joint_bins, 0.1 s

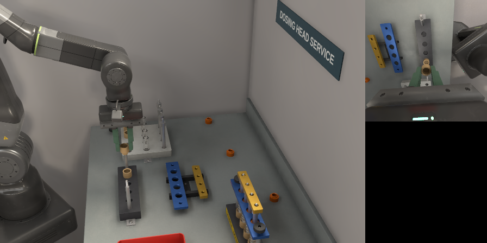R joints 35 7 103 0 70 -90, 291 -237 143, 0 1 -100, -83 57 0, 24. Torso joints 383. Camera -255 -1082 809, 58 64 -51, 73 -68 -2

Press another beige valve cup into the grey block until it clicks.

131 134 134 128 116 125 0 128
